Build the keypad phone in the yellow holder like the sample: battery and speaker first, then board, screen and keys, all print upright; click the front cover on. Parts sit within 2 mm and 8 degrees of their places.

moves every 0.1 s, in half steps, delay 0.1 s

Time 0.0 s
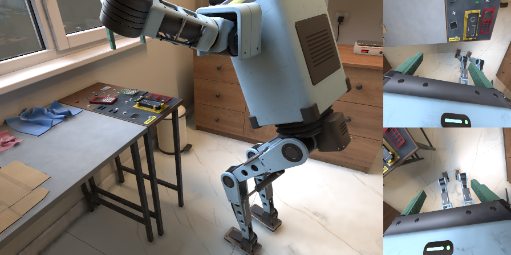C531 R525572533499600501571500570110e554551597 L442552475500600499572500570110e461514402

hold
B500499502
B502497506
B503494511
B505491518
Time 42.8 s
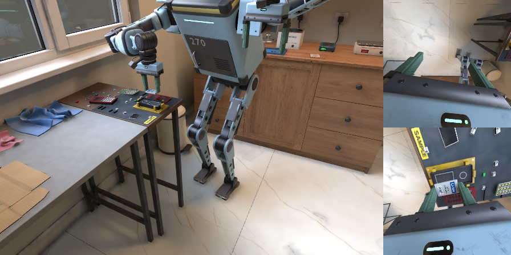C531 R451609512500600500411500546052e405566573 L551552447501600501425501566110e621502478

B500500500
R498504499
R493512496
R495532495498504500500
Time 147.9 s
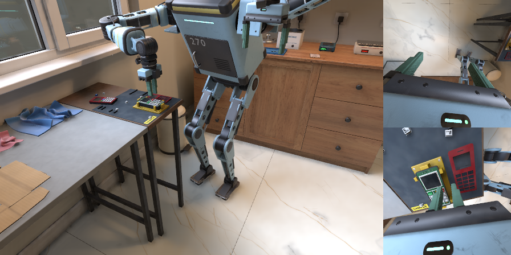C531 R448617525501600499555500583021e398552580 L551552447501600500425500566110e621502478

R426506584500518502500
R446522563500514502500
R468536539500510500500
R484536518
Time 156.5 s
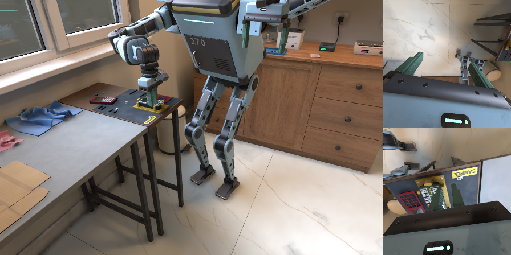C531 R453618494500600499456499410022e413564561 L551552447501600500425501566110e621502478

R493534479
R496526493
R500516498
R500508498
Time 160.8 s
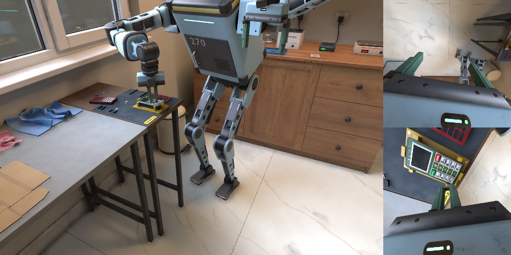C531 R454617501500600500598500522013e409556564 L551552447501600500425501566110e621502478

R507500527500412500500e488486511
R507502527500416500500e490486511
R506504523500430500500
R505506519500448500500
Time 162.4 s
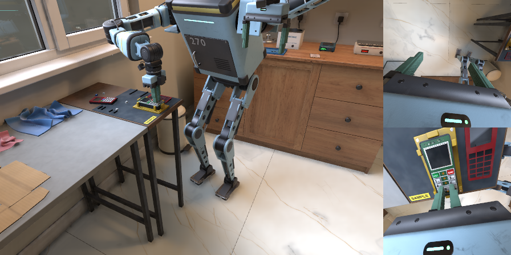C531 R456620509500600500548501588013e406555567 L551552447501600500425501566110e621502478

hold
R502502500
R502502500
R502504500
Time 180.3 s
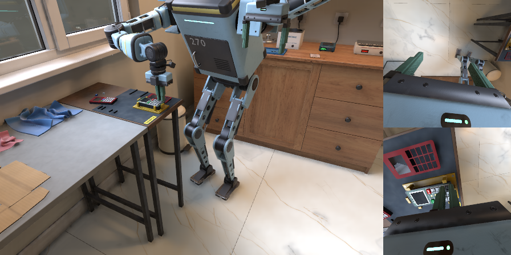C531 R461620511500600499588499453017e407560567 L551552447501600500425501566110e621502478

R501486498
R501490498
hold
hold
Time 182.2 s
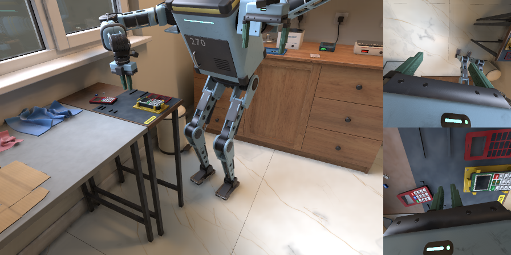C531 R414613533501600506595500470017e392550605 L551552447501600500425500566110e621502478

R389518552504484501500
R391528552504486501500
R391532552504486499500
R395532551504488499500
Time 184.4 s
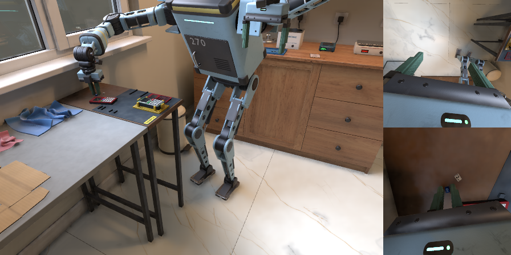C531 R371629554502599511599500487017e392554619 L551552447501600500425501566110e621502478

hold
R500500500500500500497
hold
hold
R500500500500500500497
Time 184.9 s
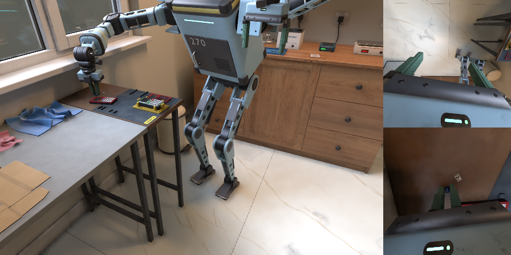C531 R371629554502599511599500487014e392554619 L551552447501600500425501566110e621502478

hold
R500500500500500500497
hold
hold
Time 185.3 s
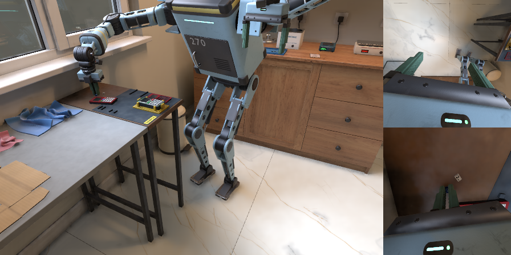C531 R371629554502599511599500487008e392554619 L551552447501600500425501566110e621502478

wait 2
R504486499500498500496
R509472496500492498500e499484502
R531464482497474497500e498480500
R556462469495452497509
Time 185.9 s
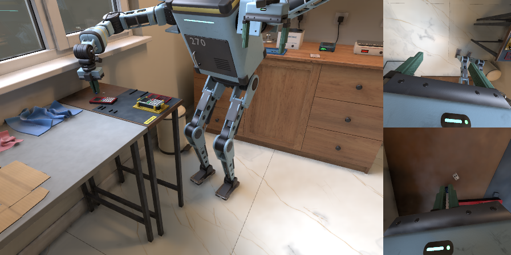C531 R373625553502599510600499491008e392553620 L551552447501600500425501566110e621502478

R576462458495430495500
R583462453494416493500
R585470452493412496500
R582478455493412496500
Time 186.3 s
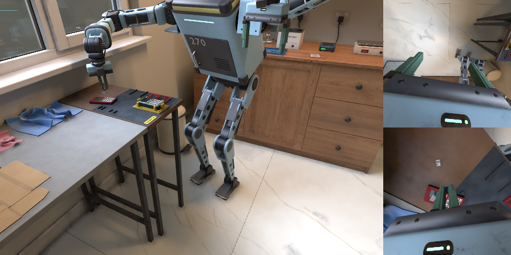C531 R389617544500600507590497544008e391550617 L551552447501600500425501566110e621502478

R578488456493410498500e498492467
R576496458493410498500
R574498459496410499500
R574500459496410501500
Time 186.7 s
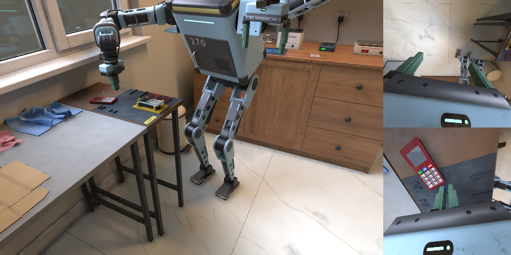C531 R406615535498600501543500590008e391549611 L551552447501600500425501566110e621502478

R576500458495412503500
R578500458495412503500e507498447
R578500456495410505500e510496440
R582500455495410505500e514496433
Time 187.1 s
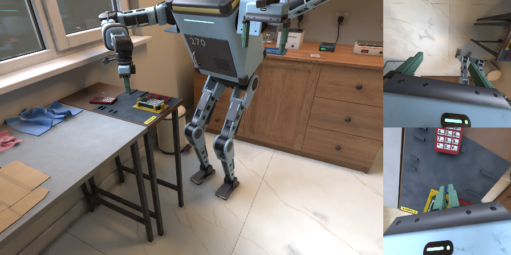C531 R422614526496600496478503597008e392550600 L551552447501600500425501566110e621502478

R587500452496412507500
R589498451496416509500
R580504457498430507500
R564508466499448504500
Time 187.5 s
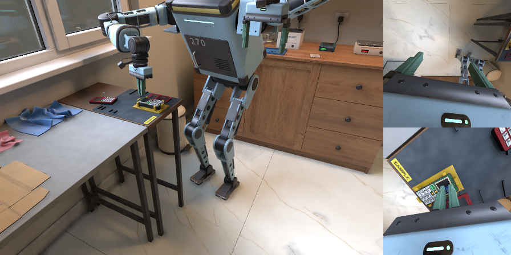C531 R441615516494599490424502565008e396549584 L551552447501600500425501566110e621502478

R536514481499470504500
R515518492499486502500
R504516499500494500500
R500510500
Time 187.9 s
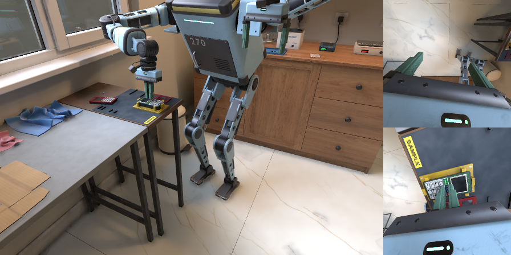C531 R448618513494599489412500548008e400551576 L551552447501600500425501566110e621502478

hold
R500502500
hold
R500500500
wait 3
R500504498
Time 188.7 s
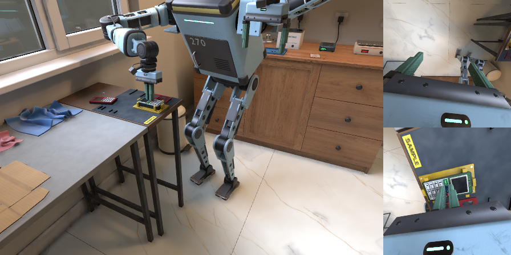C531 R448619512494599489412500548008e400552576 L551552447501600500425501566110e621502478

R501508498500500498500
R502508500
R500506500
R500506500
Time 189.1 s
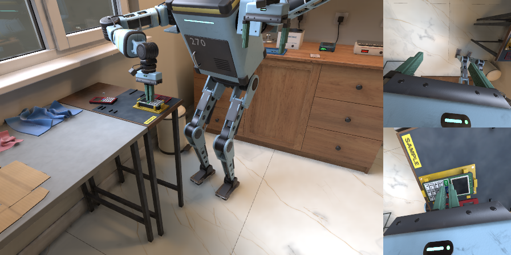C531 R448620512495599489412501548008e400552576 L551552447501600500425501566110e621502478

R500506500
hold
hold
hold
R500500500500500500510
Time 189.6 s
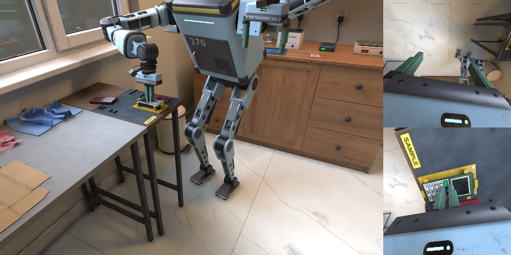C531 R448621512495599489412501548008e400553576 L551552447501600500425501566110e621502478

R500500500500500500504
hold
hold
hold
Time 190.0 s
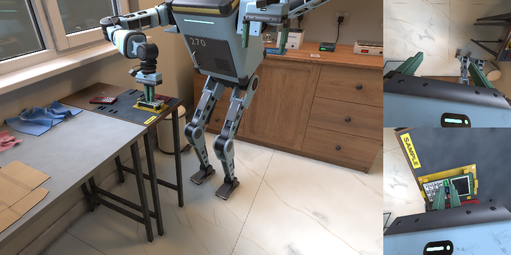C531 R448621512495599489412501548012e400553576 L551552447501600500425501566110e621502478

hold
R498486500500502500500
R493474504500506500500
R470472520500522498500
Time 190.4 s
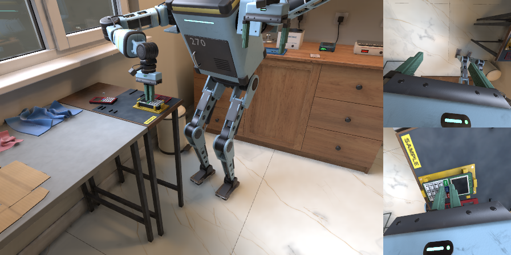C531 R447619512495599488413501549012e400552576 L551552447501600500425501566110e621502478

R444482539500544494505
R420490553500566492500
R412498561501580489500e470496596
R412500561501586489500e478494592
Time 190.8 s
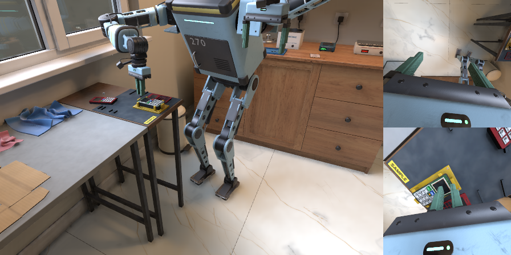C531 R434615521495599490437505577017e395551588 L551552447501600500425500566110e621502478

R415500556502586491500
R419502555502588493500
R420502553502588493500
R422504552502588493500
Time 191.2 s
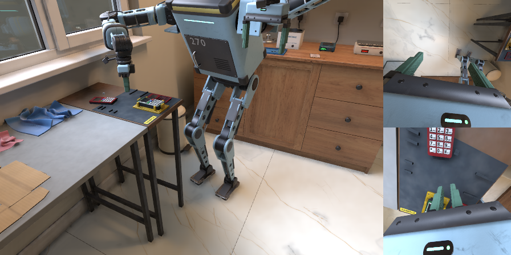C531 R416616533497600494497506600017e392550607 L551552447501600500425500566110e621502478

R422506552502588493500
R423514554503588495500e503496561
R419520555503588497500e505494552
R413524557505586497500
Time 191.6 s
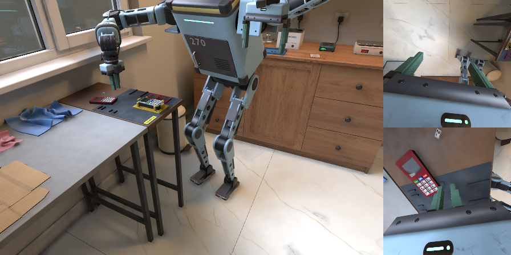C531 R400618544499600496559503581017e392550621 L551552447501600500425500566110e621502478

R414526559505582497500
R426524551503564497500
R444518539502544500500
R465516523500526502500
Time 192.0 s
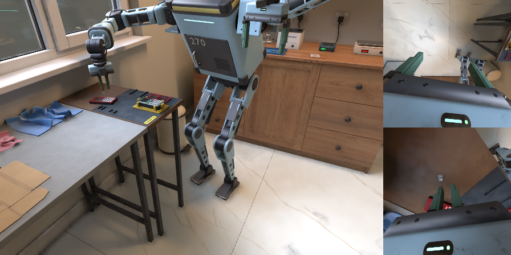C531 R383623556501600499592499539017e393551630 L551552447501600500425501566110e621502478

R483516513500514502500
R493512504
R498508500
hold
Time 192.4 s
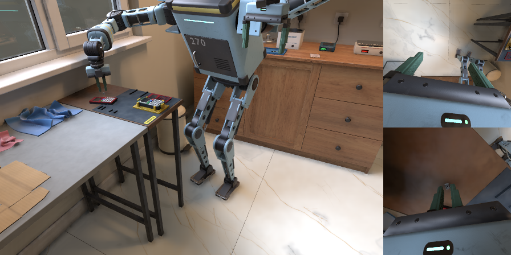C531 R379626558501600499595500530017e394552632 L551552447501600500425501566110e621502478

hold
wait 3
R500508498
R501514498
R502516500
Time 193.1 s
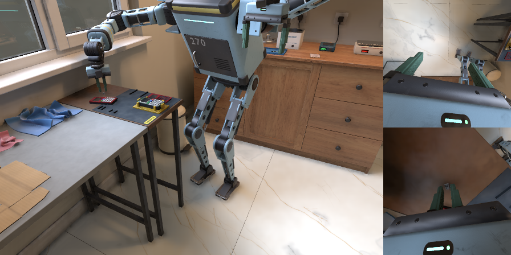C531 R379627558500600499595500530017e394552631 L551552447501600500425501566110e621502478

R500510500
hold
R500502500
R500500500500500500497
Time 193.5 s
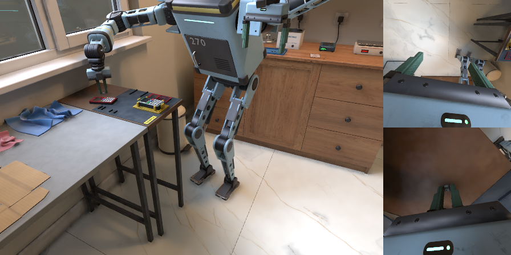C531 R379629558500600500595500530017e394553631 L551552447501600500425501566110e621502478

R500500500500500500496
hold
R500500500500500500497
hold
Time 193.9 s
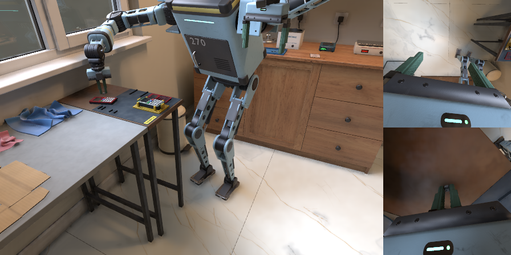C531 R379629558500600500595500530013e394553631 L551552447501600500425501566110e621502478

R500500500500500500497
hold
hold
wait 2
R502486500500498500500
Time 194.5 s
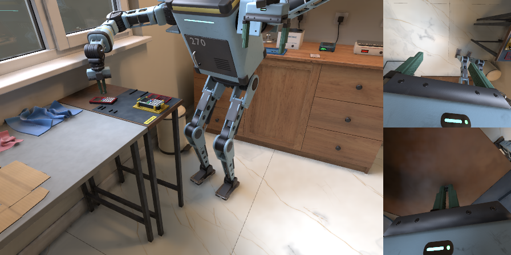C531 R379629558500600500595500530008e394553631 L551552447501600500425501566110e621502478

R509472496500494500500
R530464480500478500500
R553460464500458500500
R576458448500436500500e491486463
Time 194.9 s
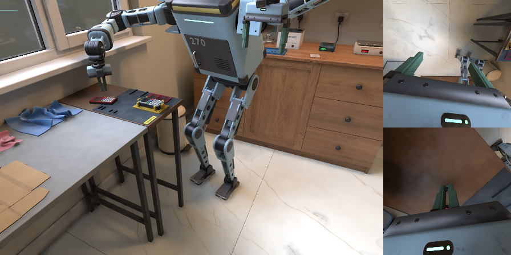C531 R382624556500600499593500537008e393552631 L551552447501600500425501566110e621502478

R588460441500422500500e490486451
R590468440500414500500e491492440
R588478441500412500500e494498435
R587492443500410500500e497504431
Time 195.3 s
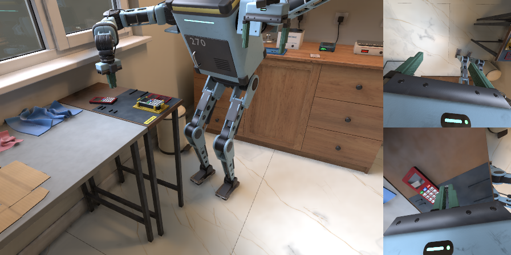C531 R400616545500600499560501580008e392549621 L551552447501600500425501566110e621502478

R585498444500410498500e500500426
R585500446500410498500e505502420
R585498444500412500500
R587500443500412500500
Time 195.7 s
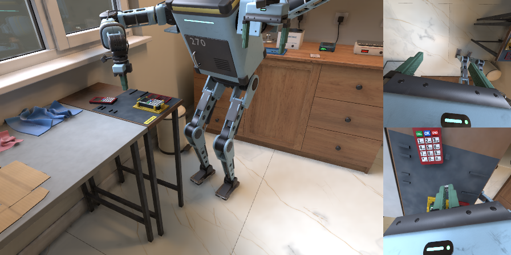C531 R418615533500600499497501600008e392550605 L551552447501600500425501566110e621502478

R591502442500412500500
R594500439500414500500
R594502439500418500500
R580508449500436498500e535500419
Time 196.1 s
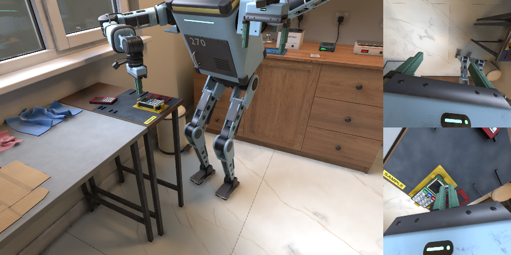C531 R437615520499600500437500578008e396551585 L551552447501600500425501566110e621502478

R559516463500456498500
R530518480498474500500
R511520493498488500500
R502516500
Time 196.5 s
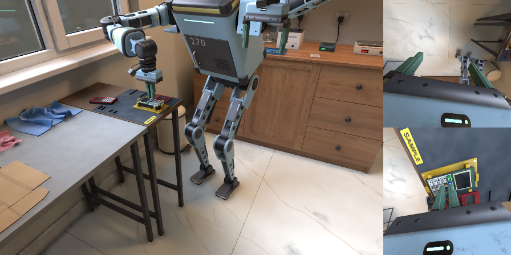C531 R451617512500600500413500550008e402552572 L551552447501600500425501566110e621502478

R500510500
R500504500500500500500
hold
hold
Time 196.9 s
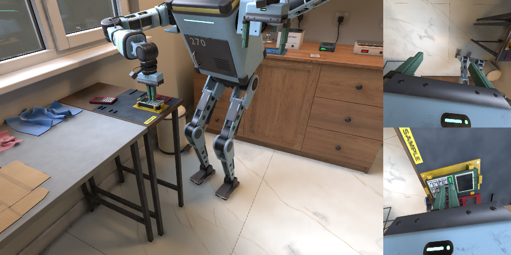C531 R451620512500600499413500548008e403553572 L551552447501600500425501566110e621502478

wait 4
R500502498
R500504498500498498500
hold
R500502500500500500500
R500502500
